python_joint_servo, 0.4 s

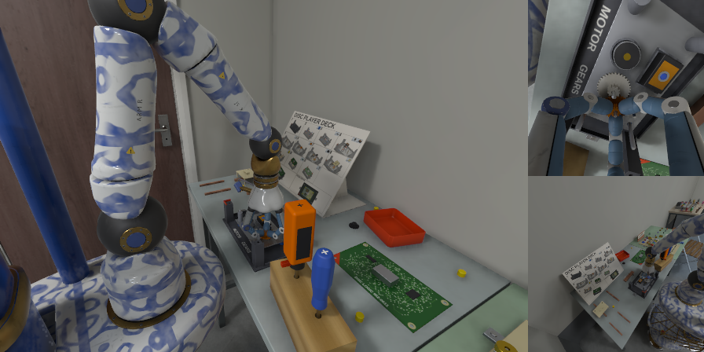R joints 9 4 6 138 0 38 11, 350 -15 29, 1 0 -100, 97 -24 1, 10, tips 0 -13 132, 11 6 132, -11 6 132. Torso joints 467. Base. Camera 15 -443 437, 56 73 -40, 79 -61 0
arm.servo_j([0.151, 0.066, 0.099, 2.404, -0.003, 0.665, 0.196])
arm.gripper.move(0.010)
arm.move_thumb(0.000, -0.013, 0.132)
arm.move_index(0.011, 0.006, 0.132)
arm.move_middle(-0.011, 0.006, 0.132)
torso.move(0.467)
base.move(0.000, 0.000, 0.000)

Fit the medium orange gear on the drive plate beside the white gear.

arm.servo_j([0.151, 0.066, 0.099, 2.404, -0.003, 0.664, 0.195])
arm.gripper.move(0.016)
arm.move_thumb(0.000, -0.016, 0.132)
arm.move_index(0.014, 0.008, 0.132)
arm.move_middle(-0.014, 0.008, 0.132)
